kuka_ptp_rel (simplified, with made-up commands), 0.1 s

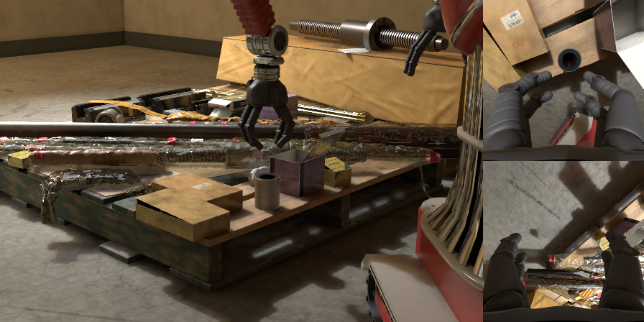R joints 100 14 -82 93 70 -94 -13, 582 15 325, 0 0 -100, 0 100 0, 126, tips 18 -74 147, 18 74 147, -18 74 147, -18 -74 147. L joints -51 124 27 99 -94 34 -25, 512 429 166, -1 0 -100, 39 -92 0, 48, tips 18 38 147, 18 -26 144, -18 -26 144, -18 26 144. Torso joints 36. Camera -1084 509 575, 96 -1 -27, -1 -100 0

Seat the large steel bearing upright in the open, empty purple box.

L: PTP_REL {A1 -2.93, A2 1.80, A3 1.14, A4 -3.23, A5 2.03, A6 -1.29, A7 -0.45}
L: GRIP(74.2)
L: SET_thumb({thumb_x 0.0, thumb_y -1.5, thumb_z -0.3})
L: SET_index({index_x 0.0, index_y -1.1, index_z -0.2})
L: SET_middle({middle_x 0.0, middle_y -1.0, middle_z -0.2})
L: SET_ring({ring_x 0.0, ring_y 1.1, ring_z -0.2})
